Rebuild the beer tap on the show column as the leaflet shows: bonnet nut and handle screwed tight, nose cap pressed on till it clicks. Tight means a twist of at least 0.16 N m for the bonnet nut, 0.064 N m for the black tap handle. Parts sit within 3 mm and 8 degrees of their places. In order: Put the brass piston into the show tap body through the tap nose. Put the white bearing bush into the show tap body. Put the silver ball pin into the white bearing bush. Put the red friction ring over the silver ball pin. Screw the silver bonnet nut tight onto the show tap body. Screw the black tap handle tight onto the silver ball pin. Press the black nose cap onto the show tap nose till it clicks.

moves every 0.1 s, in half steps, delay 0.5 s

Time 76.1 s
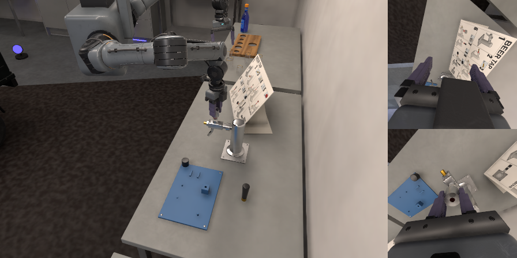C540 R527686494500600500567500574032e486588440 L544653605511599489599489501094e478582658

R500510500
R502508501
R502506501
R500506500
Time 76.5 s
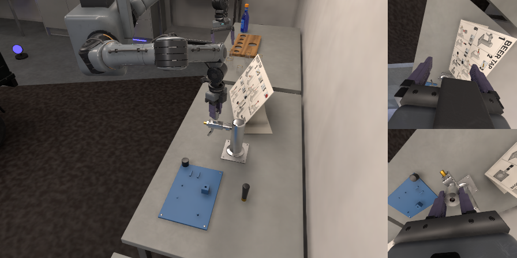C540 R527688494500600500567500574032e486589440 L544653605511599489599489501094e478582658

R500504500
R500504500
R500506500
R500506500
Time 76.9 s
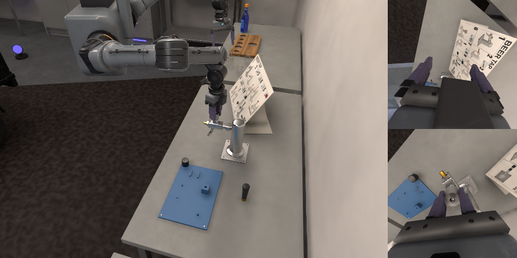C540 R527690494500600500567500574032e487590440 L544653605511599489599489501094e478582658

R500500500
hold
hold
hold
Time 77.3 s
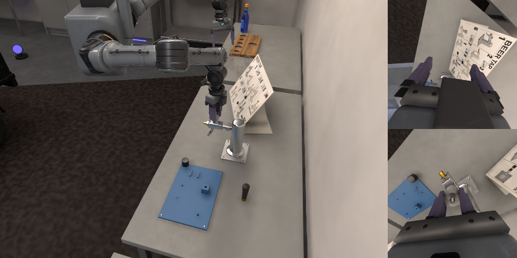C540 R527691494500600500567500574032e487591440 L544653605511599489599489501094e478582658

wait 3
R501498498
hold
hold
R500502500
R500504500
R500506500
R500506500
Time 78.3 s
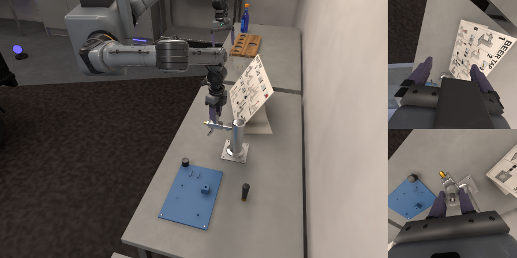C540 R527691494500600500567500574032e487591440 L544653605511599489599489501094e478582658

hold
R500500500
hold
hold
hold
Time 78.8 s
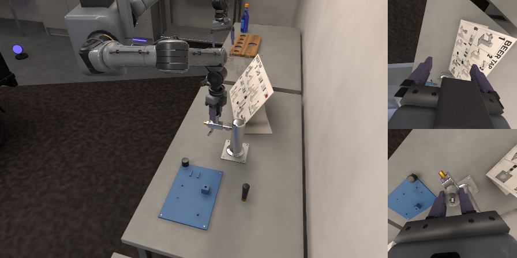C540 R527692494500600500567500574033e487591440 L544653605511599489599489501094e478582658

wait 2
R498500499500550500500
R498500499500600500500
R500500500499614502500
R500500500499616502500
R500500500500616500500e500510496
R500500500500616500500e499492502
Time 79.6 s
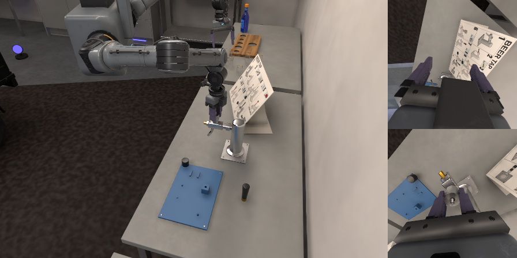C540 R527692494500600500571500570032e487591441 L544653605511599489599489501094e478582658

R500500500500616500500
R500500500500616500500e500500500
R500500500500616500500e500498500
R500500500500614500500e500500500
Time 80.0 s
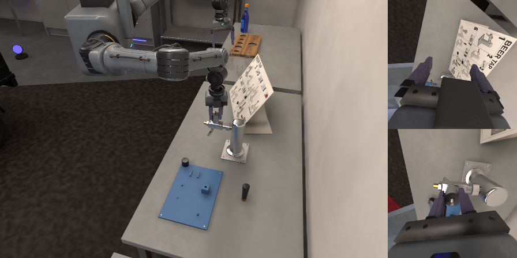C540 R527692494500600500599500490032e487596439 L544653605511599489599489501094e478582658

R500500500500616500500e500498500
R500500500500616500500
R500500500500616500500e500498500
R501500498500616500500e499492502
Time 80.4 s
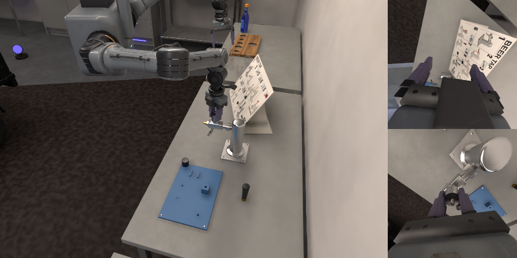C540 R527692494500600500554500416032e487596439 L544652605511599489599489501094e478582658

R501500498500616500500e500500500
R501500498500616500500e500500500
R501500498500616500500
R501500498500616500500e500500500
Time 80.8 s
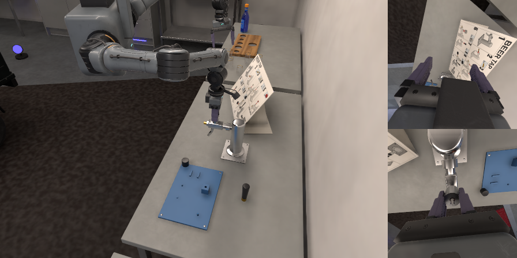C540 R527692494500600500468500405032e487597439 L544653605511599489599489501094e478582658

R501500498500616500500e499492502
R501500498500616500500e500502500
R499500497500618500500e500500500
R499500497500618500500
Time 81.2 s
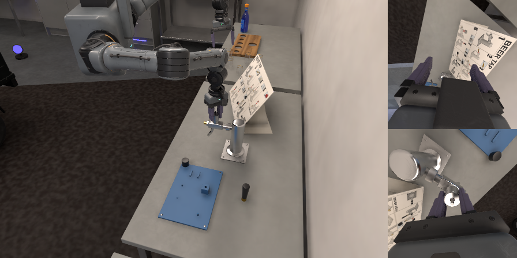C540 R527692494500600500406500465032e487596439 L544653605511599489599489501094e478582658

R498500499500616500500e500500500
R498500499500606500500e500492504
R498500499500564500500
R498500499500522500500
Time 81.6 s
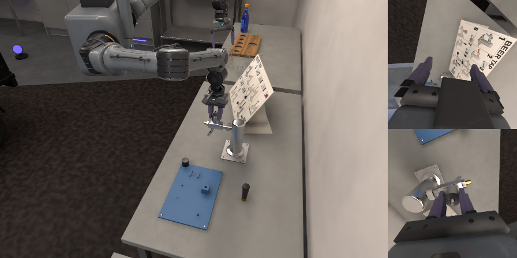C540 R527693494500600500415500552032e487596439 L544652605511599489599489501094e478582658

hold
hold
R498500499499500502514
R498500499499500502512
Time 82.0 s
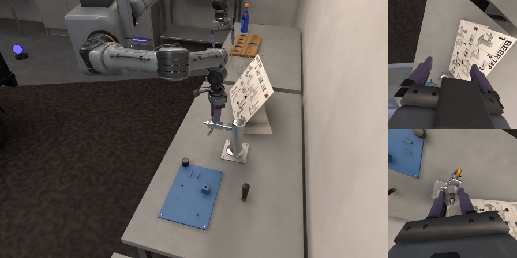C540 R527693494500600500479500598032e487596439 L544653605511599489599489501094e478582658

R498500499500500500500
hold
R502500501500492500500
R502500501500450500500
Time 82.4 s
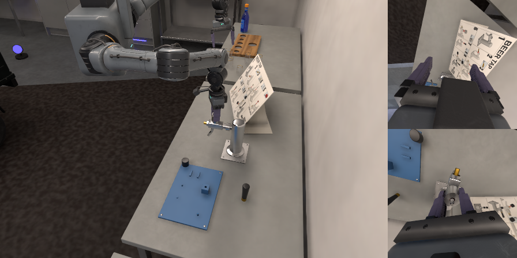C540 R527693494500600500484500599032e487596439 L544652605511599489599489501094e478582658

R500500500500406500500e500478506
R500500500500390500500
R500500500500388500500
R499500502500386500500e501478509
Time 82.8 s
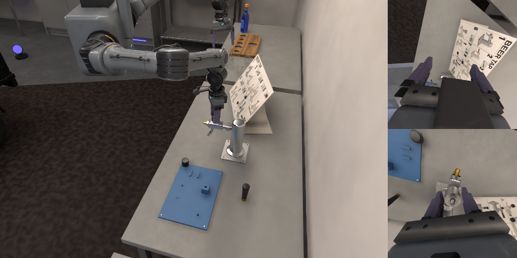C540 R527693494500600500483500599044e487596439 L544653605511599489599489501094e478582658

R500498500500384500500
R501498498500386500500e499474513
R500500500500386500500
R500500500500386500500e499494502
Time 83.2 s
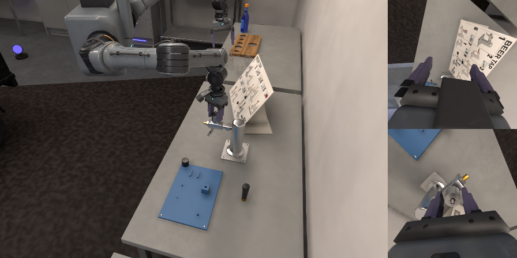C540 R527693494500600500424500565044e487593440 L544653605511599489599489501094e478582658

R500500500500386500500
R500502500500386500500e501502498
R500500500500386500500
R500500500500386500500e500506496
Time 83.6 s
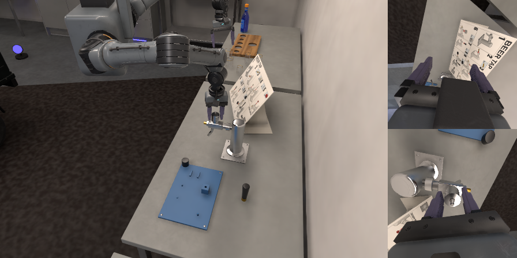C540 R527693494500600500400500493044e487588442 L544653605511599489599489501094e478582658

R500500500500386500500
R500500500500386500500e500502500
R502498501502386501500
R500500500502386501500e499502497
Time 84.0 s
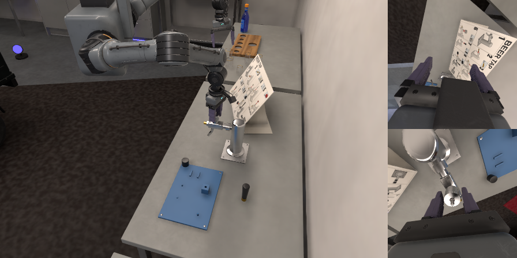C540 R527693494500600500442500418044e487587443 L544653605511599489599489501094e478582658

R500500500500386500500
R498502499500386500500e500498500
R500500500500394500460e500504496
R500500500500436500460
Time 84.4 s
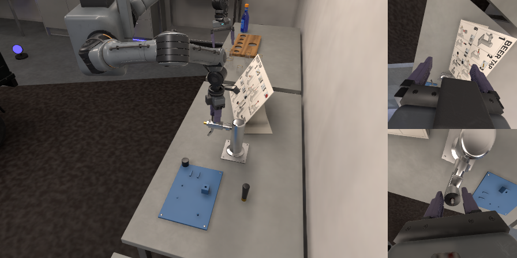C540 R527693494500600500537500407044e487587443 L544653605511599489599489501094e478582658

R500500500500480500460
hold
hold
hold
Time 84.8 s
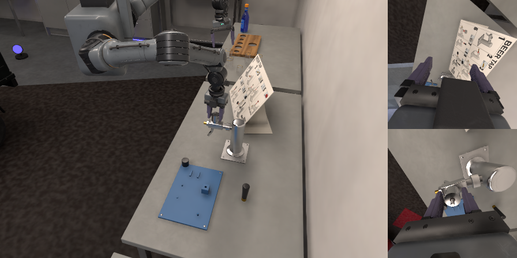C540 R527693494500600500595500469044e487586443 L544652605511599489599489501094e478582658

hold
R500500500500500500466
R500500500500508500500
R500500500500548500500
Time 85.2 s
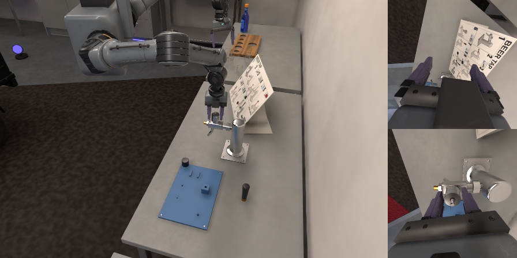C540 R527693494500600500599500487044e487587443 L544653605511599489599489501094e478582658

R500500500500592500500
R500500500500610500500
R500500500500614500500
R500500500500614500500e499518491
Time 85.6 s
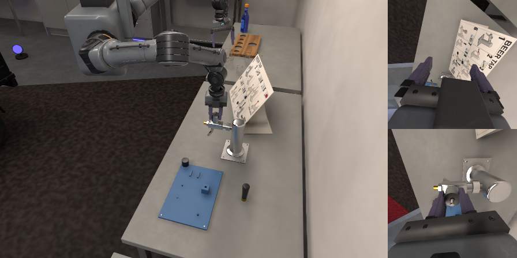C540 R527693494500600500599500486033e487587443 L544653605511599489599489501094e478582658

R500500500500614500500
R500500500500614500500
R500500500500614500500e499518493
R500500500500616500500e500500500
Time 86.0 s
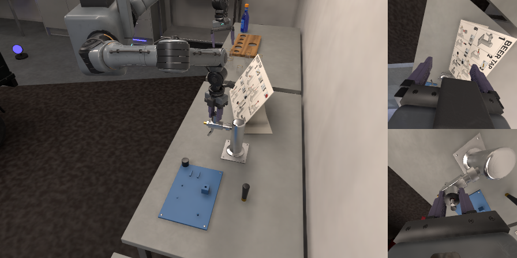C540 R527693494500600500568500426033e487591441 L544653605511599489599489501094e478582658

R501500498500614500500e500500500
R501500498500614500500e500500500
R501500498500614500500e499494502
R501500498500614500500
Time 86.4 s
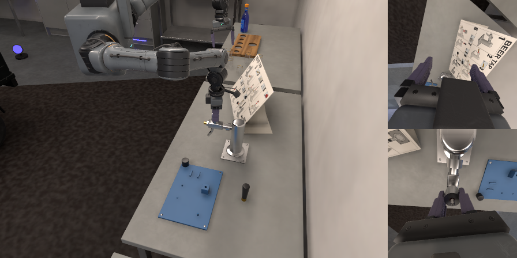C540 R527693494500600500486500401033e487596439 L544653605511599489599489501094e478582658

R501500498500614500500e500500500
R501500498500614500500e501496503
R499500497500614500500e500502500
R499500497500614500500e499496502
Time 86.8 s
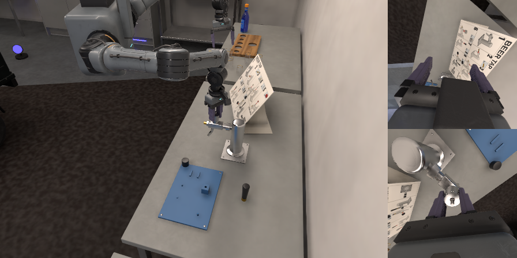C540 R527693494500600500414500448033e487596439 L544653605511599489599489501094e478582658

R499500497499614502500
R498500499500614500500e500500500
R498500499500606500500e501494503
R498500499499566502500
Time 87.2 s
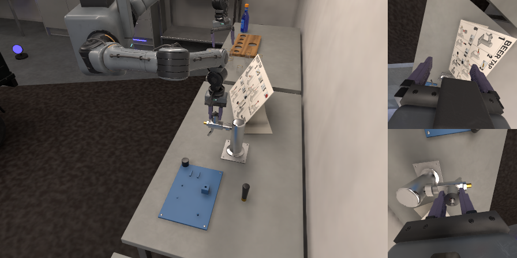C540 R527693494500600500406500533033e487596439 L544652605511599489599489501094e478582658

hold
hold
R498500499500500500500
hold
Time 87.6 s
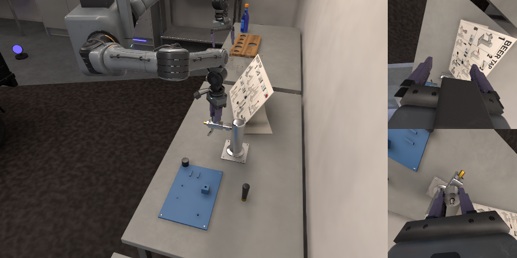C540 R527693494500600500465500594033e487596439 L544652605511599489599489501094e478582658

hold
R498500499500500500514
R498500499500500500511
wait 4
R502500501500492500500
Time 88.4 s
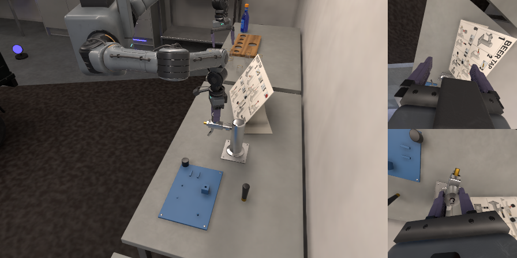C540 R527693494500600500484500599033e487596439 L544653605511599489599489501094e478582658

R500500500500450500500
R500500500500408500500e501478509
R500500500500390500500
R500500500500386500500
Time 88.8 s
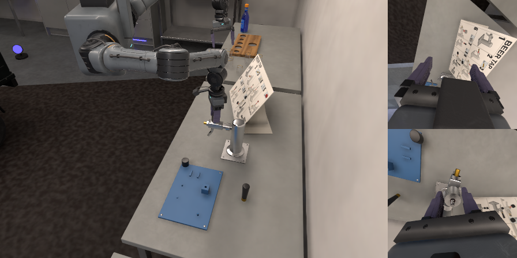C540 R526693494500600500484500599044e487596439 L544653605511599489599489501094e478582658

R500500500500384500500
R500498500500386500500e501474513
R500498500500386500500
R502500501500386500500
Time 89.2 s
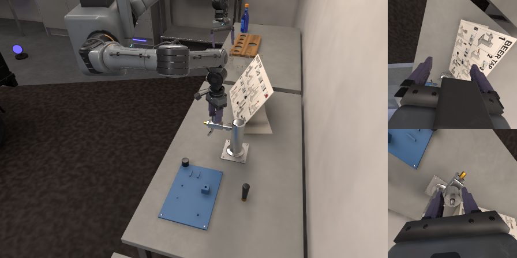C540 R527693494500600500440500580044e487594440 L544653605511599489599489501094e478582658

R500502500500386500500e500494504
R500500500500386500500
R500500500500386500500e500502500
R500498500500386500500
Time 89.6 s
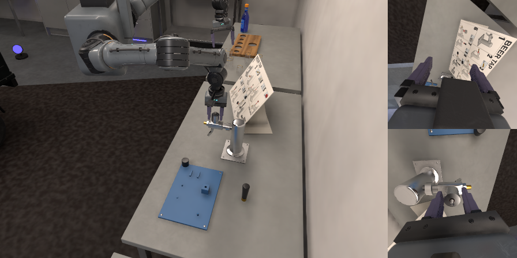C540 R527693494500600500400500504044e487590442 L544652605511599489599489501094e478582658

R500500500500386500500e500504496
R500500500500386500500
R500502500500386500500e499502497
R502500501500386500500
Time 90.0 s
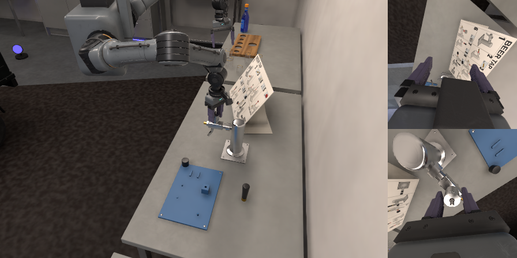C540 R527693494500600500434500425044e487587443 L544653605511599489599489501094e478582658

R500500500500386500500e499502497
R500498500502386501500
R498500499500386500500e500498500
R500500500500386500500e501502498
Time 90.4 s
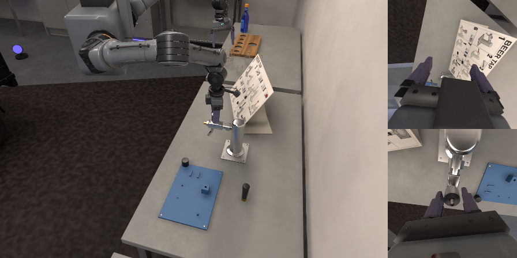C540 R527693494500600500516500401044e487587443 L544653605511599489599489501094e478582658

R500502500500386500500e501504498
R500500500500394500460e499504497
R500498500500436500460
R500500500500478500460
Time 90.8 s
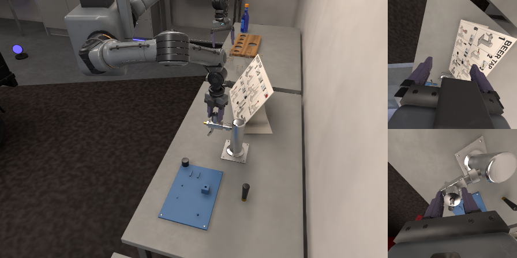C540 R527693494500600500586500450044e487587443 L544653605511599489599489501094e478582658

R500500500500496500460
R500500500500500500490
R500500500500502500490
R500500500500510500490
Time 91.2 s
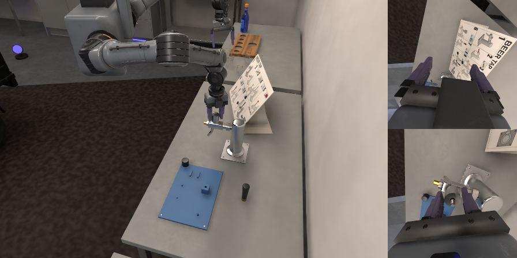C540 R527693494500600500596500527044e487587443 L544653605511599489599489501094e478582658

R500502500500550500500
R500502500500592500500
R500502500500610500500
R500502500500614500500
R500502500500616500500e499518491
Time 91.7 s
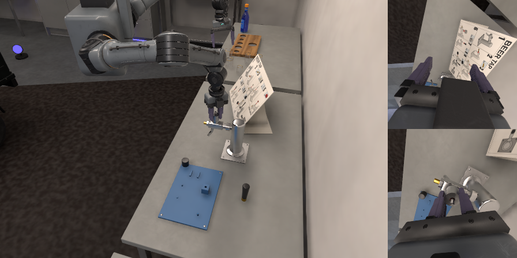C540 R527693494500600500595500532032e487587443 L544653605511599489599489501094e478582658

R500502500500616500500
R500502500500614500500
R500502500500614500500
R500502500500614500500e500498500
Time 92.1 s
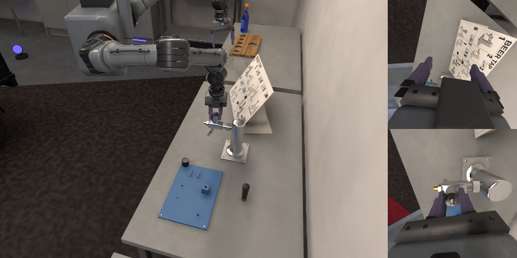C540 R527693494500600500596500473032e487591441 L544653605511599489599489501094e478582658

R500502500500614500500
R500502500500614500500e499500497
R500502500500616500500e500496500
R501502498500616500500
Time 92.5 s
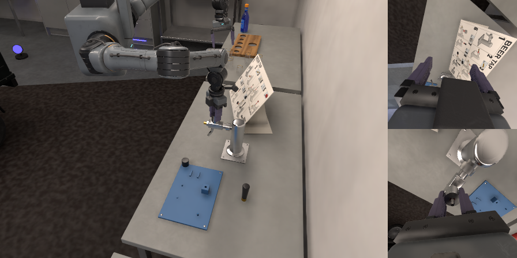C540 R527693494500600500550500413032e487596439 L544653605511599489599489501094e478582658

R501502498500614500500e500500500
R501502498500614500500
R501502498500614500500e500504500
R501502498500614500500e499492502
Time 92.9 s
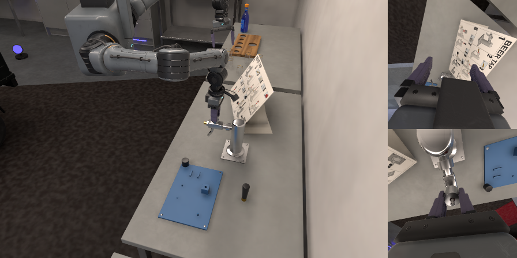C540 R527693494500600500465500406032e487596439 L544653605511599489599489501094e478582658

R501502498500614500500
R499502497500614500500e500500500
R499502497500616500500e501498503
R498502499500614500500
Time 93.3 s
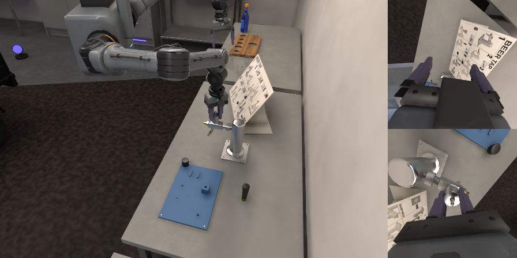C540 R527693494500600500402500479032e487597439 L544653605511599489599489501094e478582658

R498502499500606500500e501502503
R498502499500566500500
hold
hold
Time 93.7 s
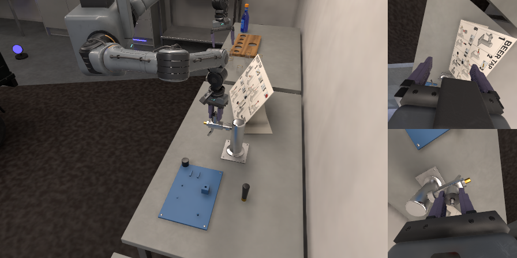C540 R527693494500600500422500562032e487596439 L544652605511599489599489501094e478582658

R498502499500500500500
hold
R498502499500500500514
R498502499499500502512
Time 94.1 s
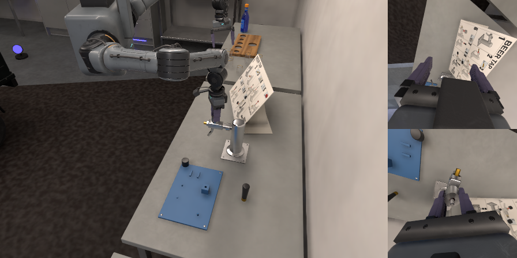C540 R527693494500600500483500599032e487597439 L544653605511599489599489501094e478582658

Re501494503
R498502499500500500500
R502498501501492498500
R502498501500450500500
R500498500500408500500e501480509
R500500500500390500500
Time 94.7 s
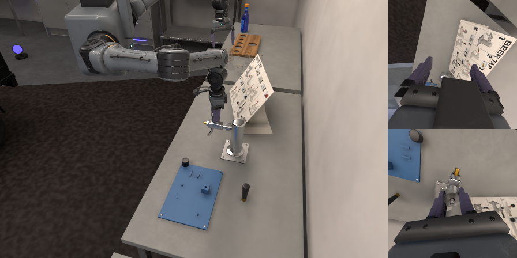C540 R527693494500600500484500599032e487597439 L544653605511599489599489501094e478582658

R500500500500386500500
R500500500500386500500e500474511
R502500501500386500500
R502500501500386500500
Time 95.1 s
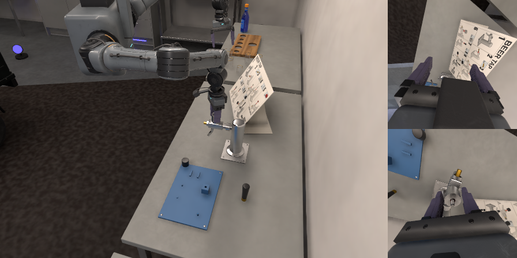C540 R527693494500600500476500597044e487595439 L544653605511599489599489501094e478582658

R499500502500386500500
R498500499500384500500e499494502
R500498500500386500500e499502497
R501500498500386500500
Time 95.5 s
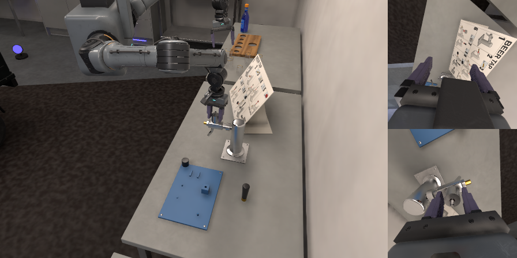C540 R527693494500600500407500537044e487590441 L544653605511599489599489501094e478582658

R500500500500386500500e500498500
R500500500500386500500e500504496
R500500500500386500500
R500500500500386500500e500502500
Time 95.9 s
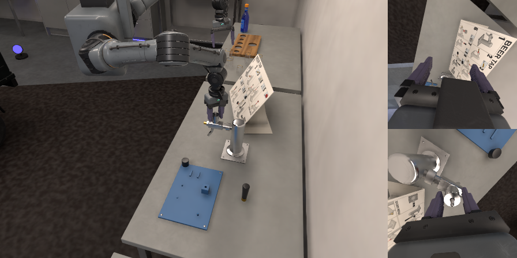C540 R527693494500600500413500451044e487587443 L544653605511599489599489501094e478582658

R500500500500386500500
R500502500502386501500e500506496
R502500501502386501500
R500500500500386500500e500500500
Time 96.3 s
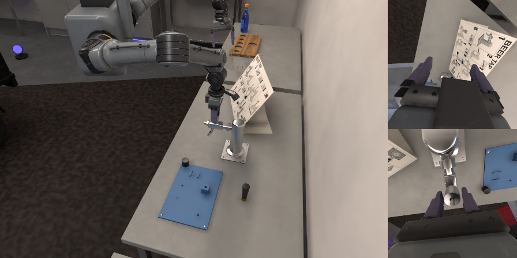C540 R527693494500600500483500401044e487587443 L544652605511599489599489501094e478582658

R500498500500386500500
R498500499500386500500e500506496
R500500500500394500493
R500502500500434500500
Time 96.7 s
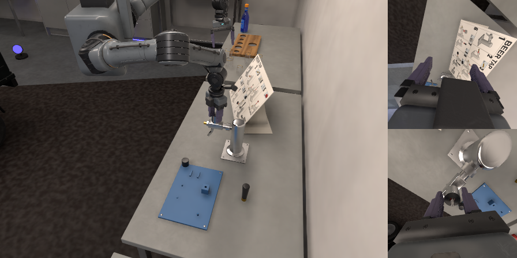C540 R527693494500600500556500417044e487587443 L544653605511599489599489501094e478582658

hold
R500500500500498500500
R500500500500500500493
R500500500500500500493
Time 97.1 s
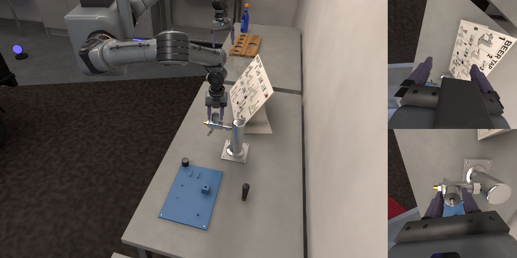C540 R527693494500600500600500502044e487587443 L544653605511599489599489501094e478582658

R500500500500500500493
hold
R500500500500508500493
R500500500500550500500
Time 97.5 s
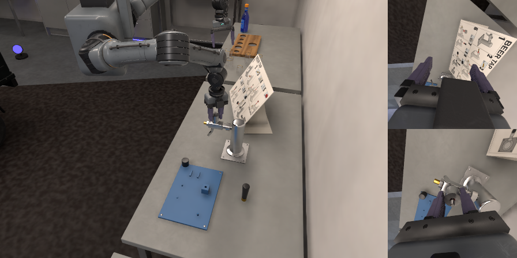C540 R527693494500600500595500531037e487587444 L544653605511599489599489501094e478582658

R500500500500594500500
R500500500500610500500
R500500500500614500500
R500500500500614500500e499518491
